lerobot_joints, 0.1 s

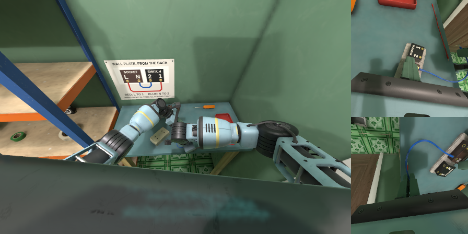R joints 72 10 -99 93 49 -96 -27, 396 -47 856, 25 -30 -92, 89 44 11, 4. L joints 54 1 -32 41 70 -74 -83, 540 -1 844, -4 -72 -69, -100 6 0, 0. Torso joints 519. Base. Head 5 49. Camera 85 7 1440, 65 6 -75, 9 -100 0
{"right_j1.pos": 72.5, "right_j2.pos": 10.4, "right_j3.pos": -99.0, "right_j4.pos": 93.3, "right_j5.pos": 49.2, "right_j6.pos": -96.0, "right_j7.pos": -26.8, "right_grip.pos": 4, "left_j1.pos": 53.6, "left_j2.pos": 0.9, "left_j3.pos": -32.5, "left_j4.pos": 41.2, "left_j5.pos": 70.0, "left_j6.pos": -73.6, "left_j7.pos": -83.2, "left_grip.pos": 0, "t1.pos": 519.1, "forward.pos": 0.0, "left.pos": 0.0, "turn_left.pos": 0.0, "pan.pos": 5.4, "tilt.pos": 49.0}

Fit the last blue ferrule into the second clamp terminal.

{"right_j1.pos": 74.6, "right_j2.pos": 13.2, "right_j3.pos": -101.3, "right_j4.pos": 95.1, "right_j5.pos": 44.6, "right_j6.pos": -86.4, "right_j7.pos": -43.9, "right_grip.pos": 0, "left_j1.pos": 53.6, "left_j2.pos": 0.7, "left_j3.pos": -32.8, "left_j4.pos": 40.3, "left_j5.pos": 69.5, "left_j6.pos": -73.2, "left_j7.pos": -83.4, "left_grip.pos": 0, "t1.pos": 518.9, "forward.pos": -0.2, "left.pos": 0.1, "turn_left.pos": 0.0, "pan.pos": 5.3, "tilt.pos": 49.0}
